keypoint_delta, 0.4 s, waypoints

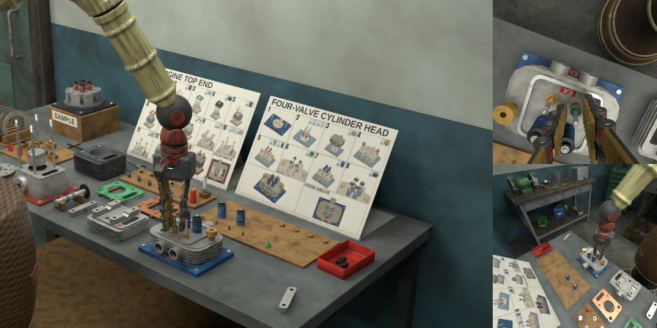R -148 838 1639, 0 100 0, -96 0 28, 22. Base. Camera 929, 1 38 92, 100 -3 0

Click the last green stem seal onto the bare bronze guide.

R504458501 B500500500
